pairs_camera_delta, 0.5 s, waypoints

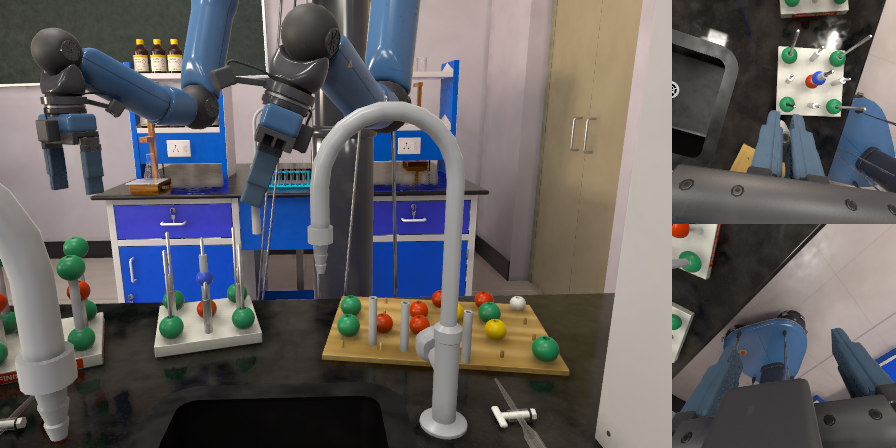R -462 -70 854, 1 97 24, -86 -11 49, 94. L -113 -39 657, -36 92 16, -16 -23 96, 11. Base. Camera 1135, -1 -97 -24

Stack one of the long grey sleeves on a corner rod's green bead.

R: position x=+0 y=+0 z=+0 | L: position x=-28 y=-15 z=+7 rotation rx=+0.3 ry=+0.0 rz=+0.2 grip=-3 | base forward=+0 left=+0 turn_left=+0.0
